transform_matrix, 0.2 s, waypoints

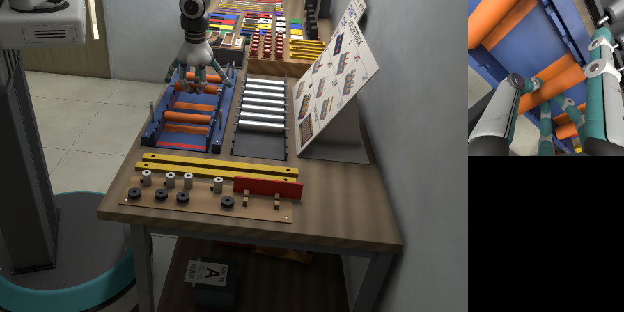R 460 -99 872, 3 6 -100, -37 -93 -7, 24, tips 0 -23 147, 99 -32 141, 10 15 145, -11 15 146, -91 -30 145. Base. Camera 221 -1242 1425, 26 78 -56, 96 -27 6
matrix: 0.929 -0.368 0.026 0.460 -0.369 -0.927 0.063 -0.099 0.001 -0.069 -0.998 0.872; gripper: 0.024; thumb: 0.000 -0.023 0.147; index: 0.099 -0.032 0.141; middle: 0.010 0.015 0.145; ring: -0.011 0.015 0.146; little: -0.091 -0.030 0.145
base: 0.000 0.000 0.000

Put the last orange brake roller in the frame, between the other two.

matrix: 0.929 -0.368 0.025 0.460 -0.369 -0.927 0.064 -0.100 0.000 -0.069 -0.998 0.856; gripper: 0.009; thumb: 0.000 -0.002 0.135; index: 0.099 -0.032 0.140; middle: 0.011 0.002 0.140; ring: -0.011 0.000 0.139; little: -0.091 -0.029 0.145
